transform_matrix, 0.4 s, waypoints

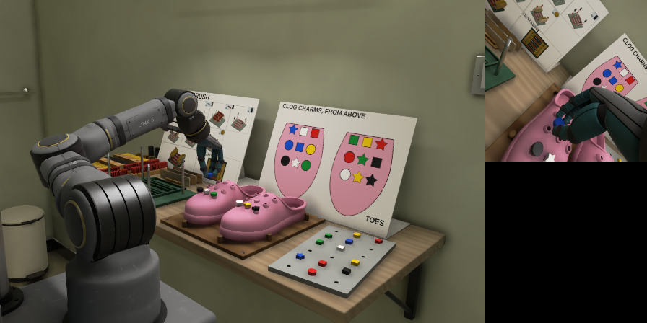R 513 296 112, 0 0 -100, 100 1 0, 10, tips 13 27 105, 21 50 106, 6 50 105. Base. Camera -238 -530 420, 71 67 -24, 69 -72 3
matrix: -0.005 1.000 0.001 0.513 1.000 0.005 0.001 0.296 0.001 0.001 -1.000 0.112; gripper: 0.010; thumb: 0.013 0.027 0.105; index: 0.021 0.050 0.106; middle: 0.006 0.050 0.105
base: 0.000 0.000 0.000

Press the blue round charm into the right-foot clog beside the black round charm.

matrix: -0.005 1.000 0.001 0.512 1.000 0.005 0.001 0.295 0.001 0.001 -1.000 0.093; gripper: 0.000; thumb: 0.014 0.036 0.102; index: 0.019 0.044 0.104; middle: 0.005 0.046 0.103
